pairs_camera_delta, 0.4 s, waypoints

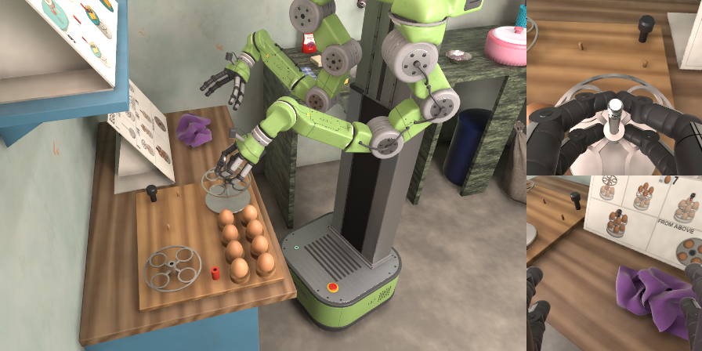R -156 -278 1477, -57 81 -12, -73 -43 53, 126, tips 18 -74 147, 18 74 147, -18 74 147, -18 -74 147. L -118 -3 1212, -69 66 28, -27 -61 75, 0, tips 18 7 143, 18 -5 142, -18 -15 145, -18 16 146. Base. Camera 884, -1 -77 -63

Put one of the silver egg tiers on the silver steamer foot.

R: position x=+0 y=+0 z=+0 rotation rx=+0.0 ry=+0.0 rz=+0.1 | L: position x=+1 y=+32 z=+27 rotation rx=+0.0 ry=+0.0 rz=+0.0 thumb thumb_x=+0 thumb_y=-5 thumb_z=-3 index index_x=+0 index_y=+6 index_z=-3 middle middle_x=+0 middle_y=+17 middle_z=-8 ring ring_x=+0 ring_y=-18 ring_z=-8
